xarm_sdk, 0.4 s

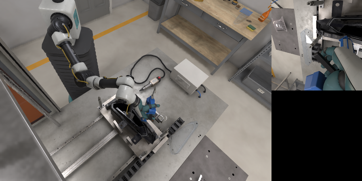R 596 -648 447, 99 2 -12, -12 -20 -97, 64, tips -2 15 123, 24 103 122, 4 86 117, -14 71 122, -26 83 110. Base. Camera 394 -947 1182, 11 50 -86, 99 -2 11
arm.set_servo_cartesian([596.4, -648.2, 447.0, -97.2, -11.4, -87.5])
arm.set_gripper_position(567)
arm.move_thumb(-2.3, 15.5, 123.0)
arm.move_index(23.8, 102.9, 122.5)
arm.move_middle(4.5, 86.0, 117.1)
arm.move_ring(-13.7, 71.0, 122.3)
arm.move_little(-26.2, 83.5, 109.8)
base.move(0.0, 0.0, 0.0)

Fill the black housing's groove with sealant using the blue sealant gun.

arm.set_servo_cartesian([596.5, -640.8, 446.3, -98.3, -10.8, -86.3])
arm.set_gripper_position(446)
arm.move_thumb(-3.1, 27.4, 122.1)
arm.move_index(24.7, 104.8, 122.1)
arm.move_middle(4.4, 86.8, 117.2)
arm.move_ring(-12.8, 59.2, 119.5)
arm.move_little(-23.0, 76.2, 110.7)
base.move(0.0, 0.1, 0.0)
